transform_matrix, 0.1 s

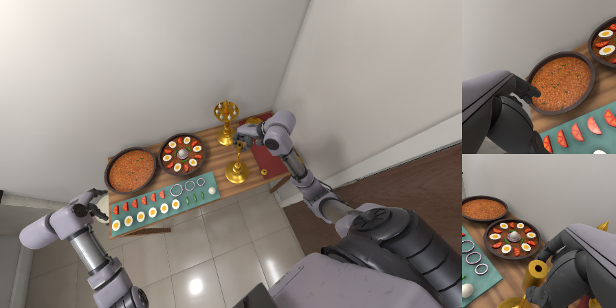R 445 -244 1152, -8 33 -94, 98 18 -3, 11, tips 14 28 124, 22 63 125, 5 45 63, -12 43 55, -28 40 51. L 583 361 1063, -7 -3 -100, -99 11 7, 96, tips 15 12 123, 26 -105 124, 5 -106 125, -16 -106 122, -40 -102 103. Base. Camera 210 -35 1744, 35 -24 -91, -57 -82 0
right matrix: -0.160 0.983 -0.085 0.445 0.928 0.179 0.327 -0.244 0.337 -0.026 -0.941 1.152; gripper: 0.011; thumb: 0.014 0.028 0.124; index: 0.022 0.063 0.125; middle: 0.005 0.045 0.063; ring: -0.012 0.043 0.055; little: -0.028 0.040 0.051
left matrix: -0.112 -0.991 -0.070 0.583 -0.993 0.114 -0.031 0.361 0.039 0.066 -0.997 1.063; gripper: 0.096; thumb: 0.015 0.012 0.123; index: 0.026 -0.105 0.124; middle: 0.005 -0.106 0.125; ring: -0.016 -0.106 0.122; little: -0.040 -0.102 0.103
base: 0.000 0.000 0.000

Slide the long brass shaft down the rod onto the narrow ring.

right matrix: -0.160 0.984 -0.084 0.445 0.928 0.179 0.328 -0.245 0.337 -0.025 -0.941 1.148; gripper: 0.000; thumb: 0.020 0.052 0.115; index: 0.020 0.040 0.115; middle: 0.005 0.044 0.064; ring: -0.012 0.042 0.056; little: -0.028 0.041 0.051
left matrix: -0.112 -0.991 -0.069 0.584 -0.993 0.114 -0.031 0.361 0.039 0.065 -0.997 1.063
